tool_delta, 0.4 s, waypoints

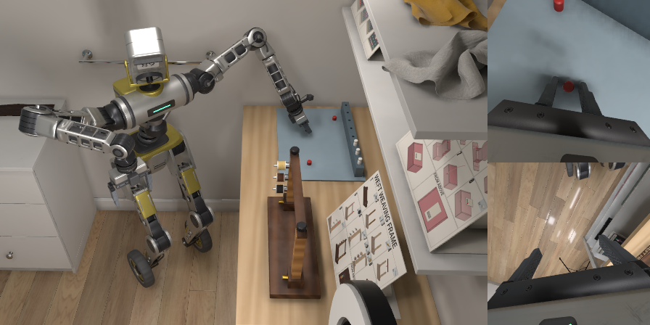R -365 1165 1098, 0 100 0, 79 0 61, 110. L 294 1411 1750, 49 87 11, 22 0 -97, 40. Base. Camera 1437, 0 68 73, 100 0 0

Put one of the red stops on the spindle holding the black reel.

R500500500 L500500500500500500460 B500500500
